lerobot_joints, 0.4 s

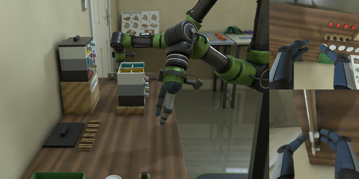R joints 11 27 63 -48 -82 -97, 621 -426 43, 0 -14 -99, 0 99 -14, 35, tips 0 -27 146, 12 25 147, -12 25 147. L joints 26 -6 130 -30 -93 -120, 411 423 175, 24 0 -97, -2 100 -1, 29, tips 0 23 145, 12 -23 146, -12 -23 147. Torso joints 627. Base. Camera 440 1188 542, 6 -94 -35, -100 -6 -3
{"right_j1.pos": 10.8, "right_j2.pos": 27.4, "right_j3.pos": 62.5, "right_j4.pos": -47.7, "right_j5.pos": -81.8, "right_j6.pos": -97.0, "right_grip.pos": 28, "right_thumb_x.pos": 0.0, "right_thumb_y.pos": -26.9, "right_thumb_z.pos": 145.5, "right_index_x.pos": 11.5, "right_index_y.pos": 25.4, "right_index_z.pos": 146.7, "right_middle_x.pos": -11.5, "right_middle_y.pos": 25.5, "right_middle_z.pos": 146.5, "left_j1.pos": 25.6, "left_j2.pos": -5.7, "left_j3.pos": 129.9, "left_j4.pos": -30.2, "left_j5.pos": -93.4, "left_j6.pos": -119.6, "left_grip.pos": 23, "left_thumb_x.pos": 0.0, "left_thumb_y.pos": 23.3, "left_thumb_z.pos": 145.3, "left_index_x.pos": 11.5, "left_index_y.pos": -22.7, "left_index_z.pos": 146.1, "left_middle_x.pos": -11.5, "left_middle_y.pos": -22.6, "left_middle_z.pos": 146.7, "t1.pos": 626.5, "forward.pos": 0.0, "left.pos": 0.0, "turn_left.pos": 0.0}

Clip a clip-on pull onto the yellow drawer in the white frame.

{"right_j1.pos": 10.8, "right_j2.pos": 27.7, "right_j3.pos": 61.8, "right_j4.pos": -47.7, "right_j5.pos": -81.5, "right_j6.pos": -96.7, "right_grip.pos": 19, "right_thumb_x.pos": 0.0, "right_thumb_y.pos": -21.9, "right_thumb_z.pos": 145.5, "right_index_x.pos": 11.5, "right_index_y.pos": 20.4, "right_index_z.pos": 146.7, "right_middle_x.pos": -11.5, "right_middle_y.pos": 20.5, "right_middle_z.pos": 146.5, "left_j1.pos": 25.6, "left_j2.pos": -5.7, "left_j3.pos": 129.9, "left_j4.pos": -30.2, "left_j5.pos": -93.4, "left_j6.pos": -119.6, "left_grip.pos": 23, "left_thumb_x.pos": 0.0, "left_thumb_y.pos": 23.9, "left_thumb_z.pos": 145.3, "left_index_x.pos": 11.5, "left_index_y.pos": -22.8, "left_index_z.pos": 146.1, "left_middle_x.pos": -11.5, "left_middle_y.pos": -22.8, "left_middle_z.pos": 146.6, "t1.pos": 626.5, "forward.pos": 0.0, "left.pos": -0.1, "turn_left.pos": 0.0}
